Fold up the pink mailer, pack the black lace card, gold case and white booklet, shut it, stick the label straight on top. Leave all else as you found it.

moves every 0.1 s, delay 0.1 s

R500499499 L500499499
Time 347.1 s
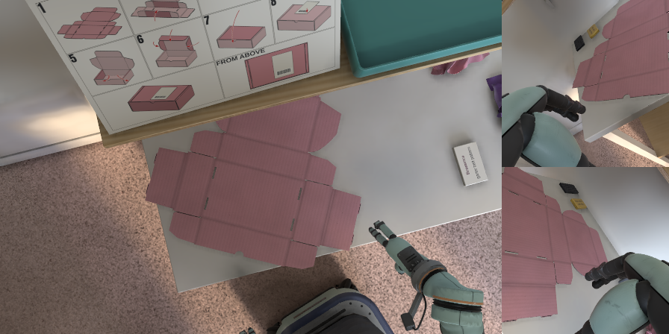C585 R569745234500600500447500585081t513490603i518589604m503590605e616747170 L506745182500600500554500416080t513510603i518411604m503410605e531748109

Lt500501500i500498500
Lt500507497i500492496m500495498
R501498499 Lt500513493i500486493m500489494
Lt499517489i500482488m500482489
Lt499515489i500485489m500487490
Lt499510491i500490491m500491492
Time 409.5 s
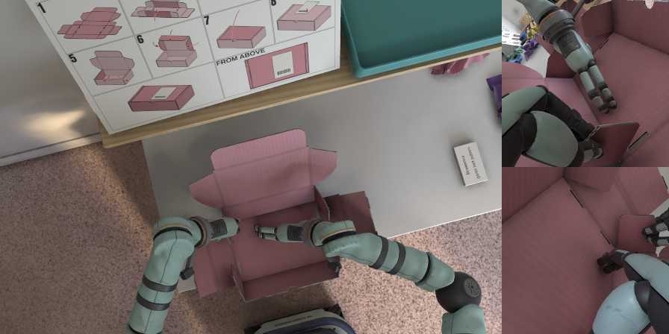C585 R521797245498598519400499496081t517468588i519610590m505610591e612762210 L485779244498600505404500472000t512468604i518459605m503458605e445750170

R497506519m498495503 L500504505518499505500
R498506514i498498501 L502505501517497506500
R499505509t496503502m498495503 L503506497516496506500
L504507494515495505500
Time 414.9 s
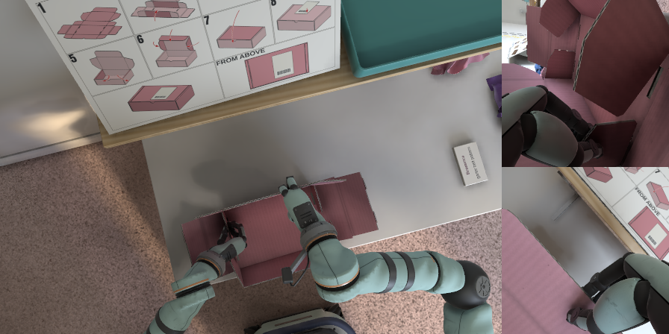C585 R517731263484592536465460585000t513533604i518544605m501542604e600729219 L487784243482581556405501469000t512467604i518459605m503458605e438766152

hold
R500499500502500500500
R500499499504500502500
R501500499508501504500
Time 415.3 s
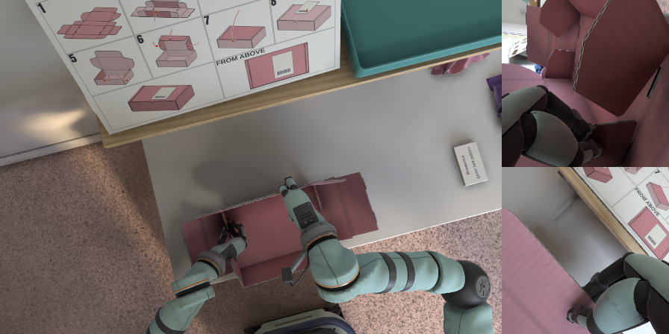C585 R517731263484591537464459584000t514534603i517544605m504543605e600729219 L487784243482581556405501469000t512467604i518459605m503458605e438766152

R501500499513500505500
R501501498516500506500
R501501498517500507500
R501501498517500508500
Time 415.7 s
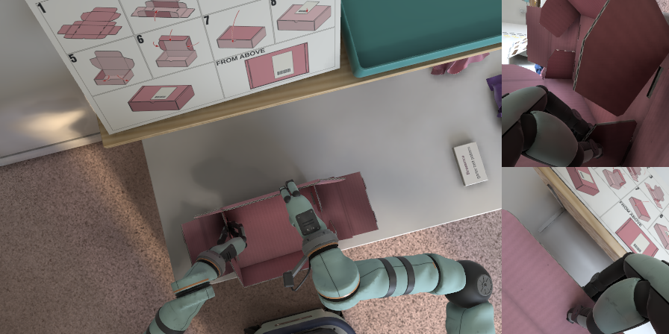C585 R517731263478582553468443576000t514534604i517544605m504542605e604735219 L487784243482581556405501469000t512467604i518459605m503458605e438766152

R501502499518500508500
R500504501518500507500e508516496
R500507503518500507500e507515496
R499514508516500507500e504517495 L499508500
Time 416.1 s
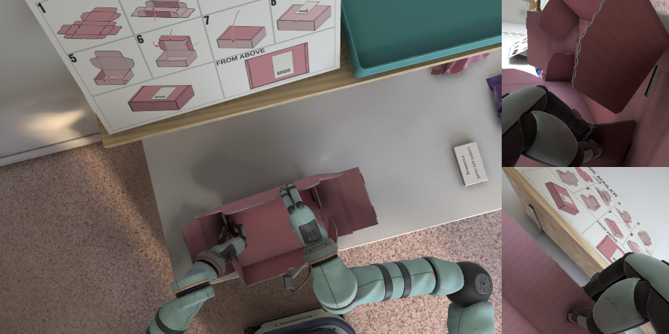C585 R517732263470564571476423559000t513533604i517544605m504543605e608742217 L487784243482581556405501469000t512467604i518459605m503458605e438766152

R496522516514500506500e500518495
R494532525511500505500t504533479m501486491e495517495
R492540531508500503500e490517496
R493539530505500502500t504531480i498474484m501483489e487515496
